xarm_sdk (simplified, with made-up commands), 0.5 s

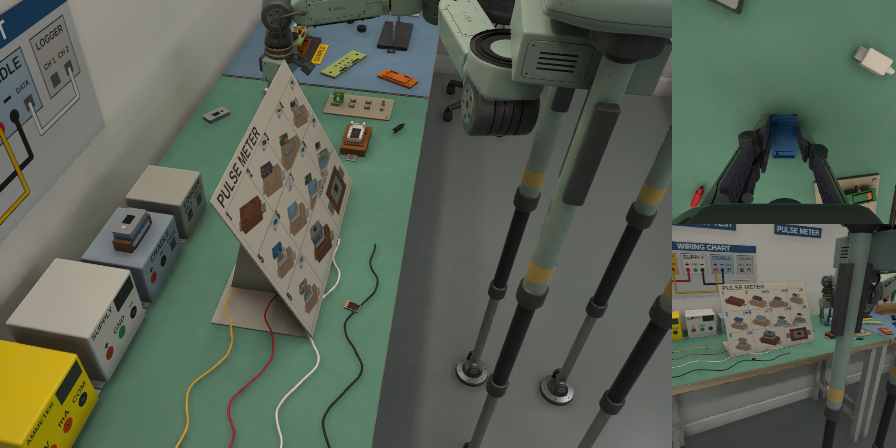R 702 -279 780, 0 0 -100, -17 -99 0, 32. Base. Camera 330 922 1550, 14 -72 -68, -98 -20 1
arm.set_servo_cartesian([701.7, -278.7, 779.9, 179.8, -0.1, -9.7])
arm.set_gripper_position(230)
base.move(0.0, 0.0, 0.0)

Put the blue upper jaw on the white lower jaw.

arm.set_servo_cartesian([693.7, -274.8, 831.3, 179.8, -0.2, -32.7])
arm.set_gripper_position(160)
